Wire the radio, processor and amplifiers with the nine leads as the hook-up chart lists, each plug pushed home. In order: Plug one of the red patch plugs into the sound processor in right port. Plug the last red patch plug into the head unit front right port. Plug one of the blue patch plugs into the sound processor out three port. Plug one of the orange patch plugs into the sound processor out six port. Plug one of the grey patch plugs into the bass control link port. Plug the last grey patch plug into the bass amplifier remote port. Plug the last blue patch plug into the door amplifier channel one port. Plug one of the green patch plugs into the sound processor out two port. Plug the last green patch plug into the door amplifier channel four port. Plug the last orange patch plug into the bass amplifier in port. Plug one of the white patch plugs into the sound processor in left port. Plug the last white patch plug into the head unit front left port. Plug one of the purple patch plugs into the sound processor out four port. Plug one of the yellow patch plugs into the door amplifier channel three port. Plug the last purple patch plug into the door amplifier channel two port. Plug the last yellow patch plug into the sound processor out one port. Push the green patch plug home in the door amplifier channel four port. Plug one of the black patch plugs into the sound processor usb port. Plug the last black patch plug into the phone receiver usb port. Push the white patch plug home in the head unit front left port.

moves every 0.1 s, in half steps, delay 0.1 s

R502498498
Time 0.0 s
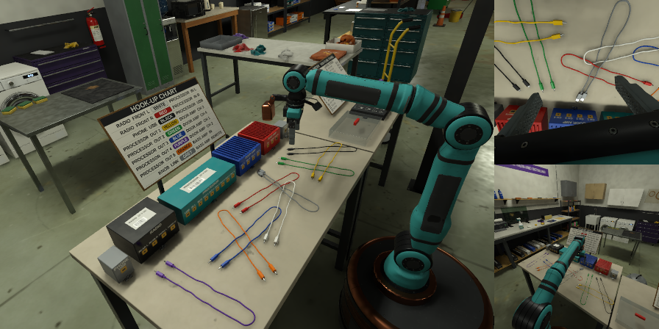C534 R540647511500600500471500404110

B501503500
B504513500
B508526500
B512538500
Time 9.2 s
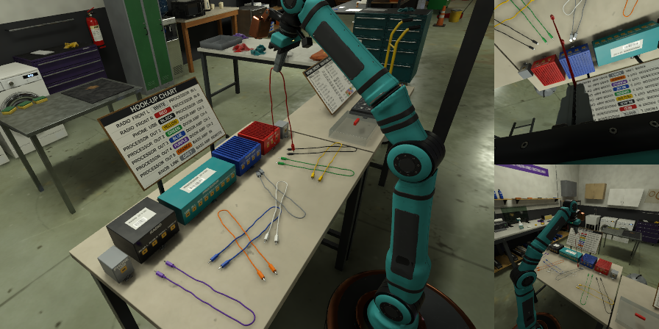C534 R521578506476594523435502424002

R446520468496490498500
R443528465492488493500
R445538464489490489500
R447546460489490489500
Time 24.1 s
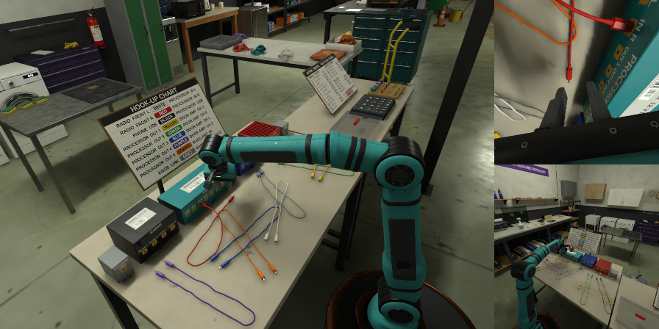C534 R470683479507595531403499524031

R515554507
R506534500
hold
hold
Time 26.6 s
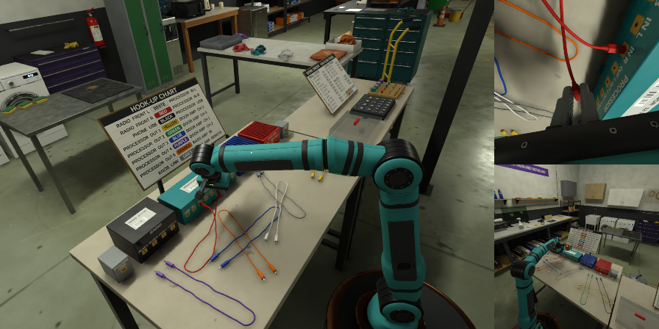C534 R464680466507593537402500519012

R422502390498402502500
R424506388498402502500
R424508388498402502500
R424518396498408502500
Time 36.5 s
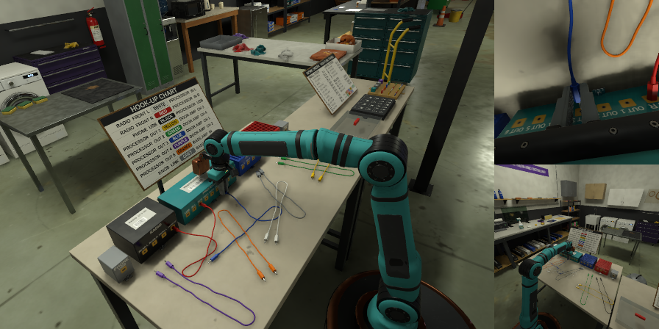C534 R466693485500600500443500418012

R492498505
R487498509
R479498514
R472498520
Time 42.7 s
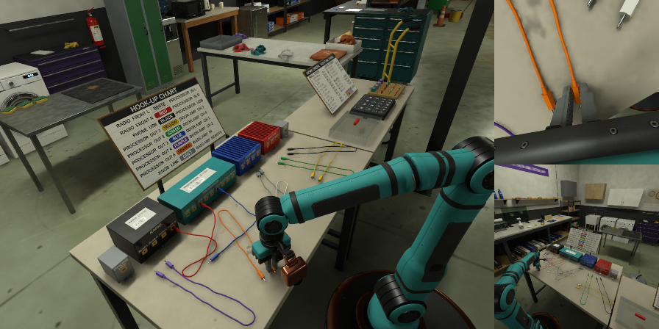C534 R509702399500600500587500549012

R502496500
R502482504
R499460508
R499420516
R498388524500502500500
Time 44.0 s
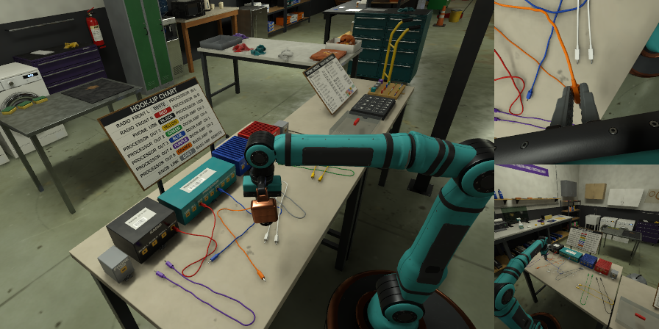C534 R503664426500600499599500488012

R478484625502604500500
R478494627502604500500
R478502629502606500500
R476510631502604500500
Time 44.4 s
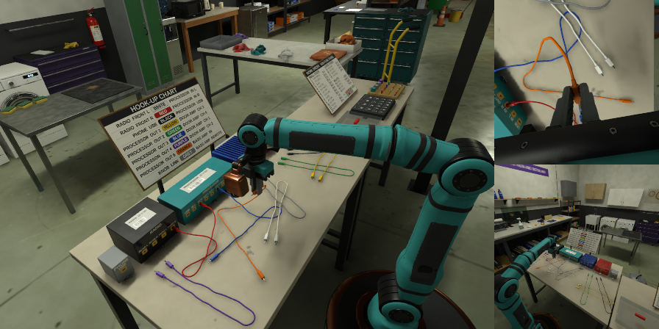C534 R499662448500600499572500431012

R476518633502604500500
R475526635502604500500
R477534637502604500500
R475538638502604500500
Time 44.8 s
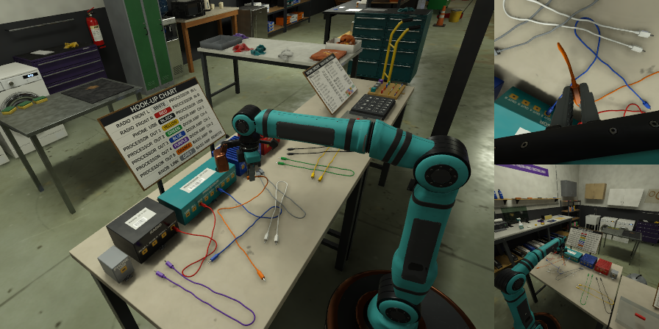C534 R495665472500600499516499401012

R475548635502600500500
R474556628502594500500
R474574604502574500500
R474588578502552500500
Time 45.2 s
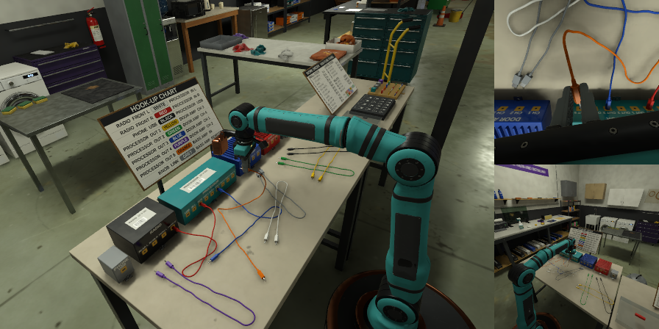C534 R490674495500600499458499409012

R474598548502526500500
R474594530
R472566520
R473536516
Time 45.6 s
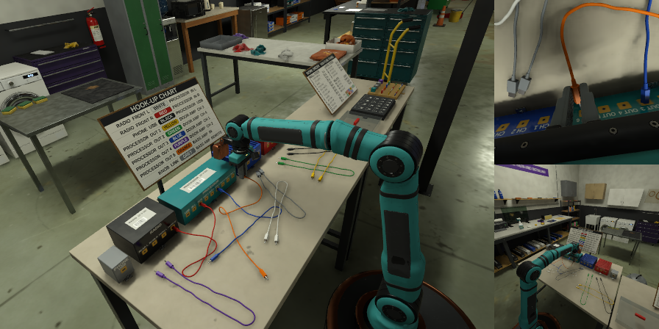C534 R485690504500600500443500418012

R481510511
hold
hold
hold
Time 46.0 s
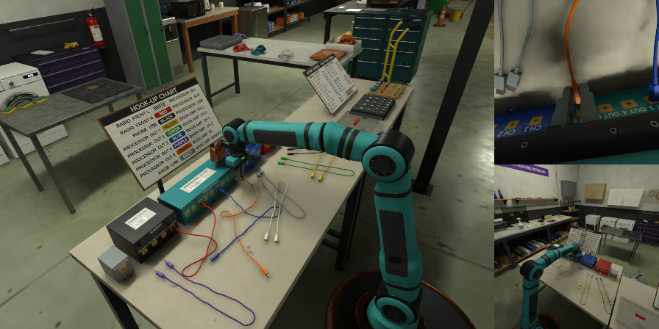C534 R482693506500600500443500418012

hold
hold
hold
R500496496
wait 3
R500496500500502498500
R496496502498502498500
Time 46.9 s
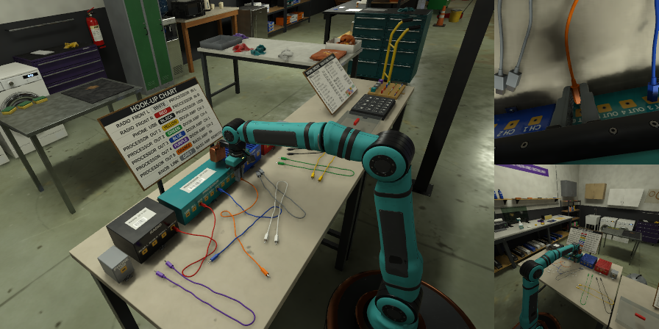C534 R482693506500600500443500418012

R492496503498502498500
R487498507
R479498512
R473498518
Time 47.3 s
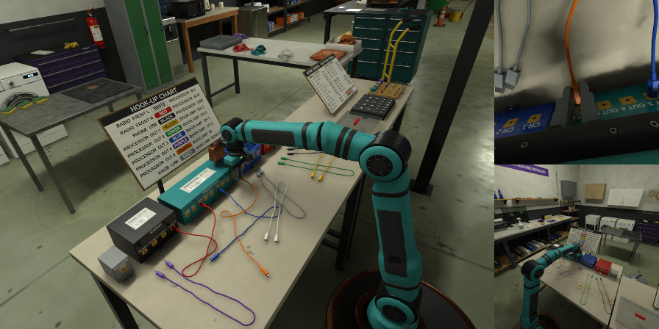C534 R480693507501600499442500418012

R477498516
hold
hold
R494498504
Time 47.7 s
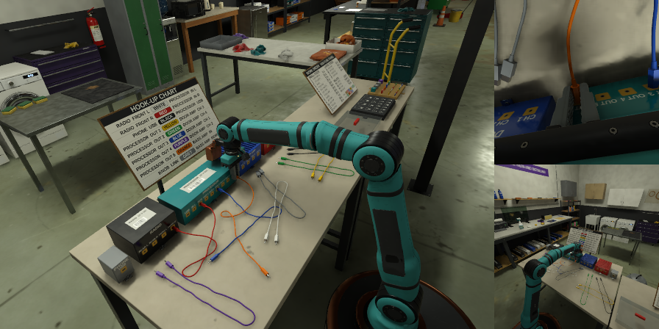C534 R478693509502600498442500418012

R498498500
R502498496
R504498496
hold
hold
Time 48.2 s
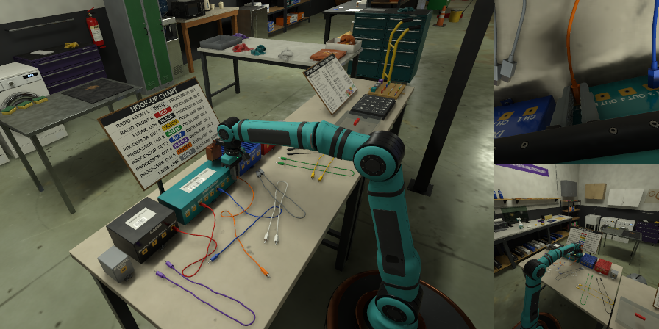C534 R478693509501600499442500418012

R504496496500500500516
hold
hold
R500498498
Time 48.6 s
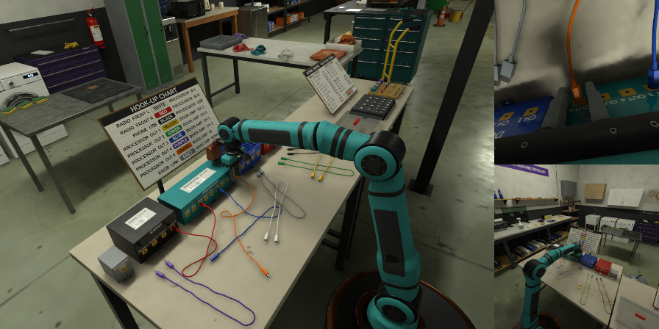C534 R478693509501600499442500418028

R500496498
R504480496
R514460497502504502500
R541442511509518509500
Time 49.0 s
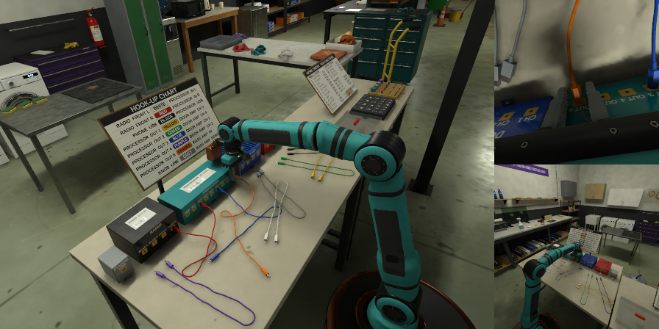C534 R478693509501600499442500418028

R572436532517534519497
R604452558528552528500
R620476576538562533500
R614516577540560529500
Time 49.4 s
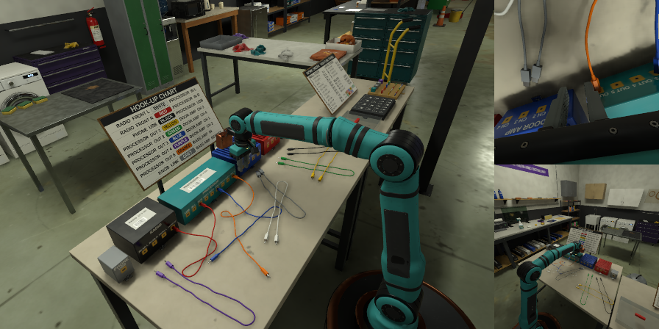C534 R488683514492599508429500430025

R595542566534552523500
R559556541523532512500
R529554518
R508536503
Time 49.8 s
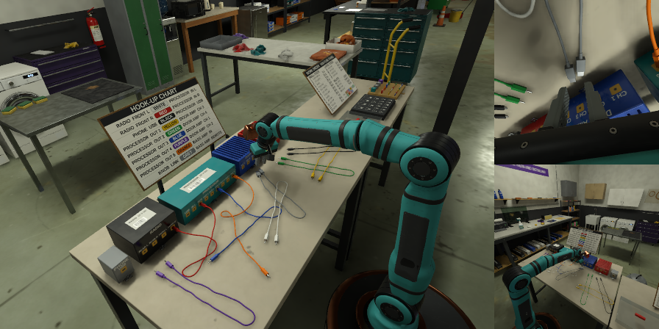C534 R506688526483593532410499456025

hold
hold
hold
hold
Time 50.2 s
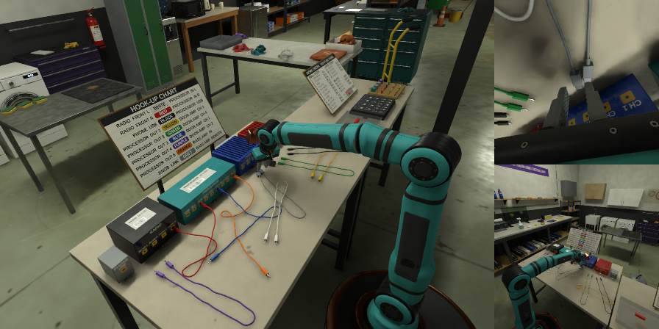C534 R507693527484593534409500457025

R493500515
R486504531
R481516539
R486526531
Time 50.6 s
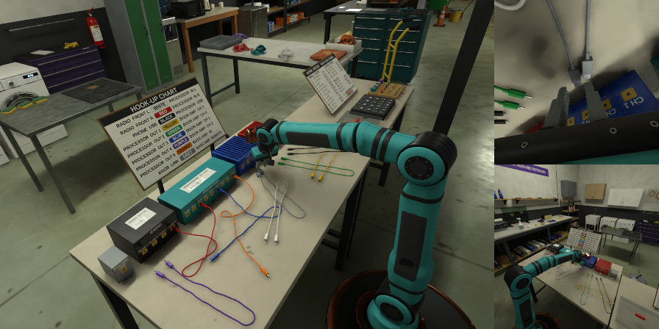C534 R505694530484593534410500457025

R493532517
R498532504
R505524492
R507512483
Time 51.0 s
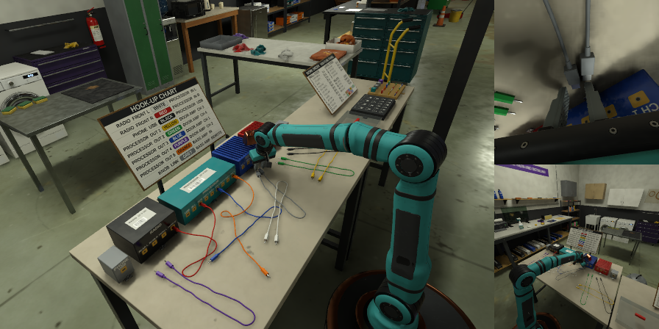C534 R503700533484593533410500457025

R512502477
R514498471
R514498471
R512498475500500500475
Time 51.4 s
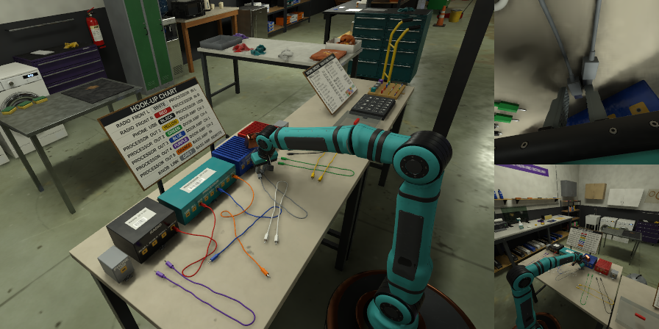C534 R505701530484593534410500457025

R507498483
hold
hold
R502496498
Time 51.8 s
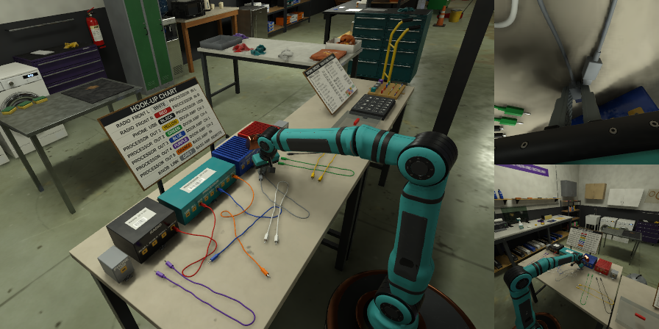C534 R506701527484593534410500457015

R506480500
R514460501
R530424506
R549398514500498500500
R580392524500494500500
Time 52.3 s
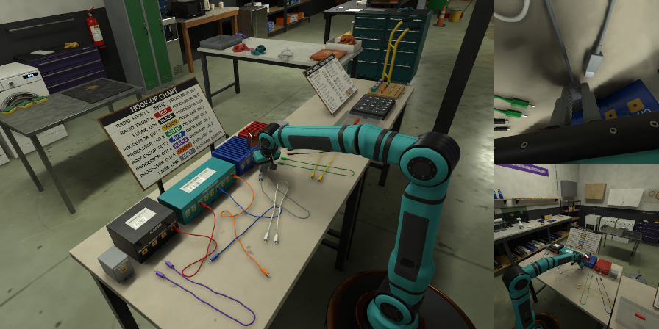C534 R508695528484593534410500457015

R608408532500490500500
R631436540502486500500
R641458545502484500500
R647474548500482498500
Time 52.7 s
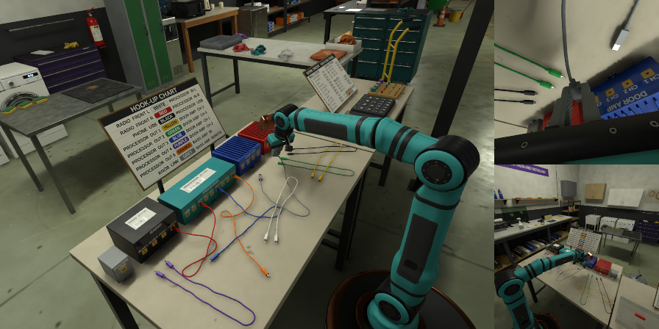C534 R525679533482593533412499452015

R646478552500480498500
R639482565500478498500
R626484580502478500500
R602492604500476498500
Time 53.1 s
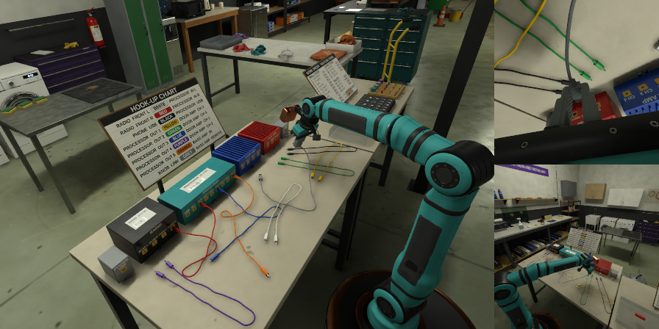C534 R551675543478593530419499442015

R572500626500474498500
R531508643500474498500
R498516648502476500500
R472520648502478500500
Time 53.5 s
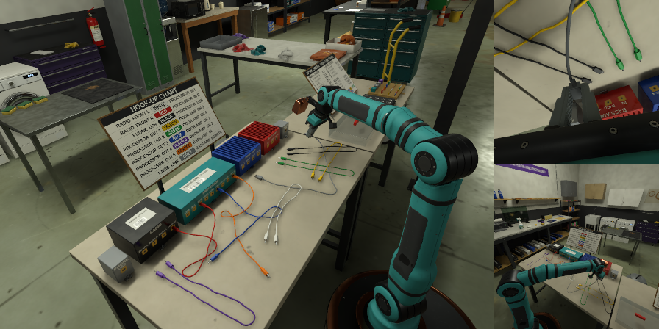C534 R565674564474593526429499430015

R463524644502478500500
R458534631502480500500
R457548615502484500500
R460564581502490502500
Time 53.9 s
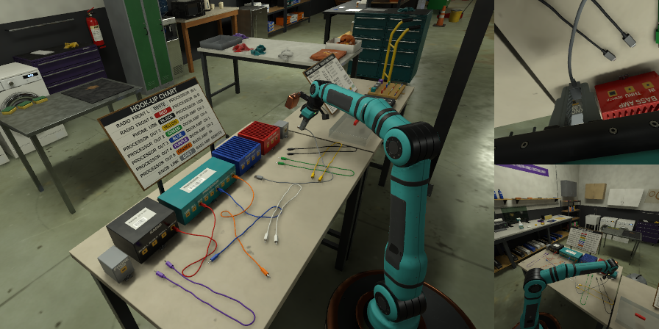C534 R559679590471593522439500421015

R462572553
R466556529
R470530520
R479508512
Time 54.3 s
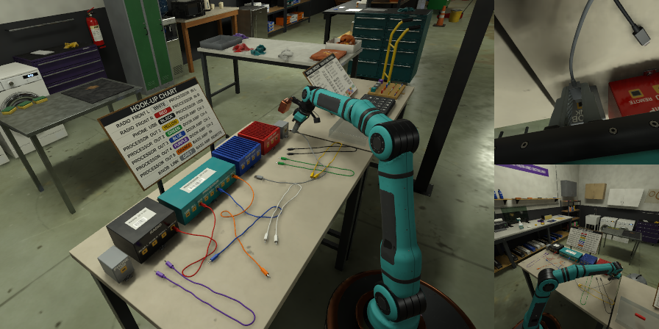C534 R552691602469593521443500418015

hold
R498496500500500500500
hold
hold
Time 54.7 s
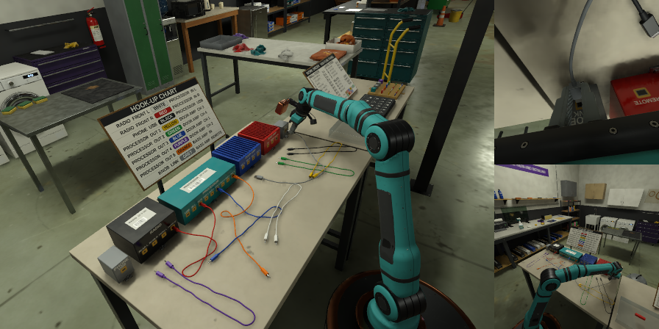C534 R549693604469593522443500418015

R496496500498500498500
R492494503496498494500
R487494507
R485496509
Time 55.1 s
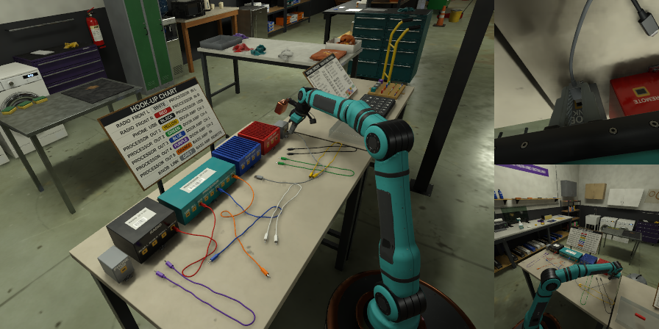C534 R549692604470593520443500418015

R479498514
R475496516
R477496514
hold
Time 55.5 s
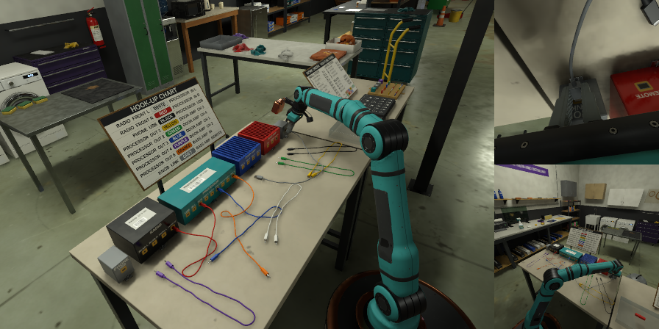C534 R545692607472594519443500418015

hold
hold
R498496500
R504496496
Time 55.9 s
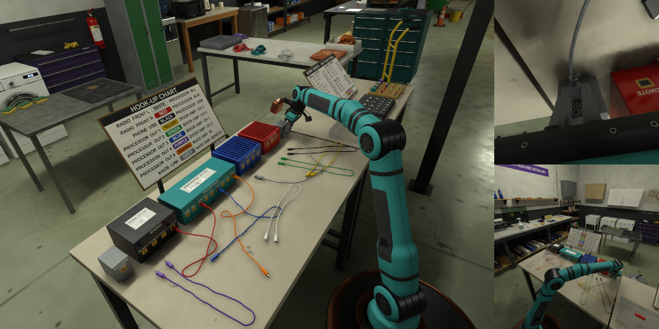C534 R545692607473594519443500418015

hold
hold
R502496494
hold
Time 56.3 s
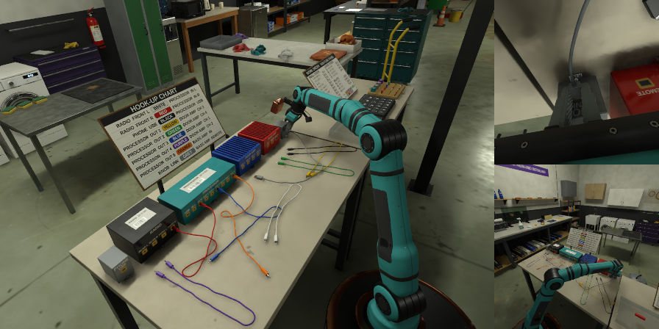C534 R545692607472594520443500418015

hold
R502496496500500500515
hold
hold
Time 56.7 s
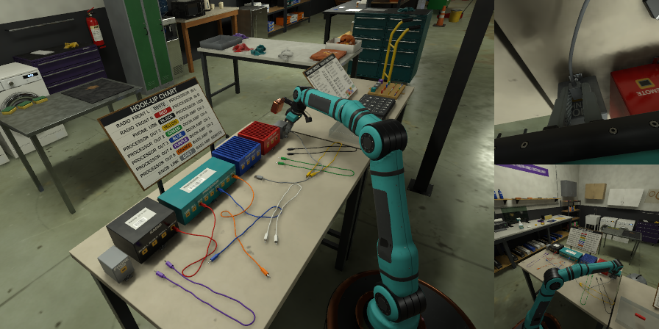C534 R545692607471594520443500418027

hold
R502494496
R504480494
R505462486
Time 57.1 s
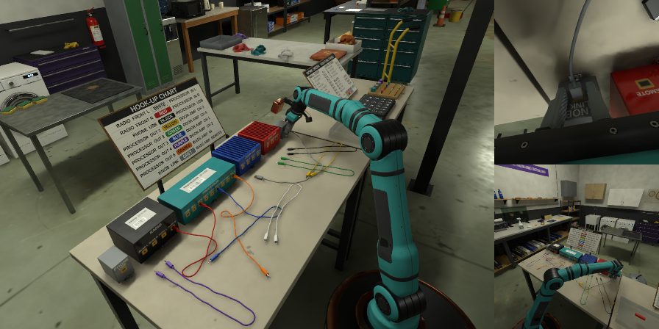C534 R545692607471594520443500418030

R497444460500498500500
R484436429
R462452393498494500500
R446474373498494498500
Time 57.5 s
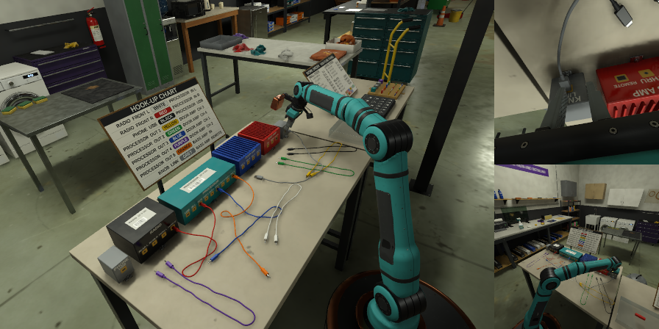C534 R543683599471594520444500417030

R436494363498492498500
R435498359498492498500
R437496357498492500500
R435496359498492500500
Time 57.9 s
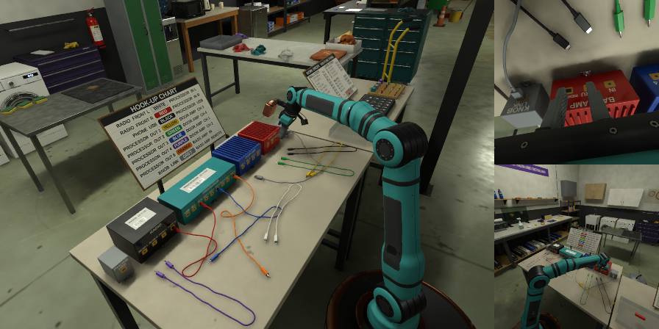C534 R532682575472594518448500415030

R435496359498492500500
R435496359498492498500
R435496359498492498500
R435496359498492500500
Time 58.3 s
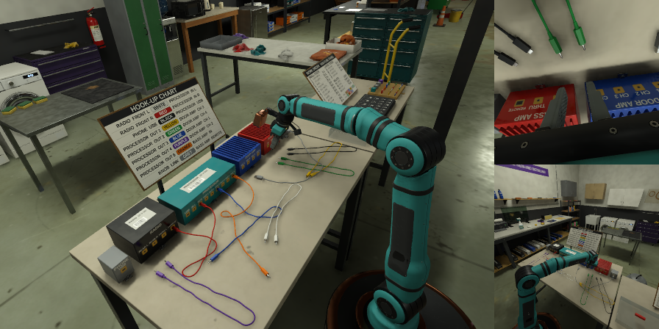C534 R521682550472595516452500412030

R435498360498492500500
R436502363498492500500
R445524379
R455546402498494500500
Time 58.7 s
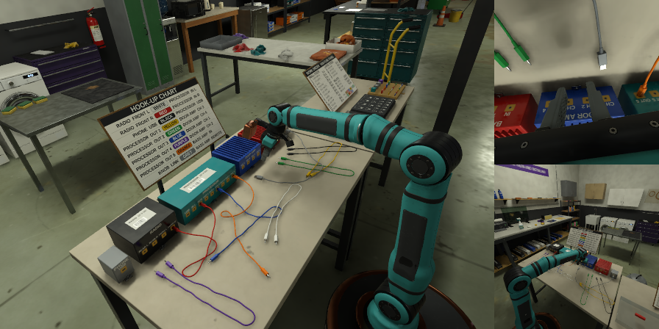C534 R509682526472595514456501410030

R474558442
R488550473
R498530494
R500512498
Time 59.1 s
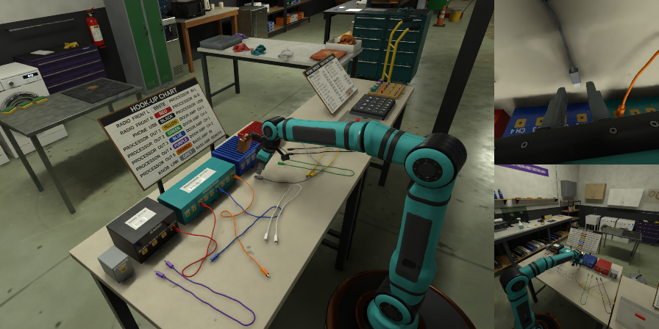C534 R504692516472595513458500409030

hold
hold
hold
R502514500
R502530500500502500500
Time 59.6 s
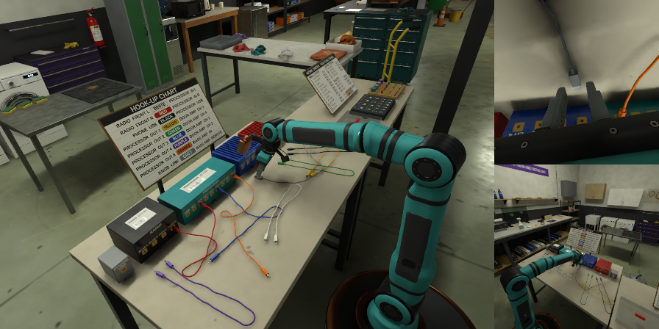C534 R504693516472595513458500409030

R502540500
R500536500
R500524498
R500514498502500500470
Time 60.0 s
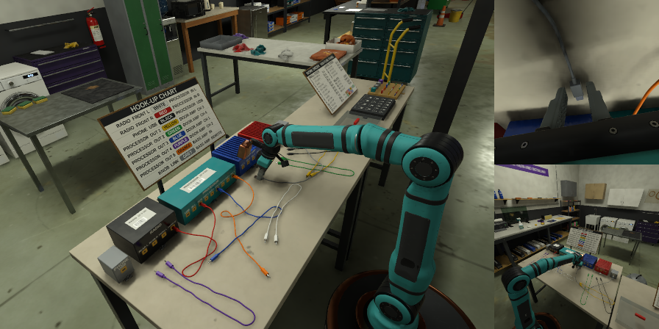C534 R504700517472595513457500410030

hold
hold
R502498498
hold
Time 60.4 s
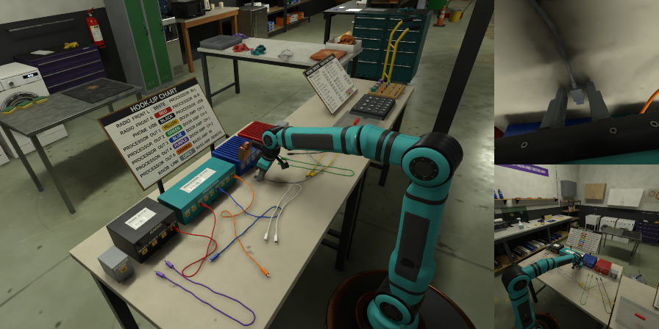C534 R504701517472595513457500410030

hold
hold
hold
R502494498
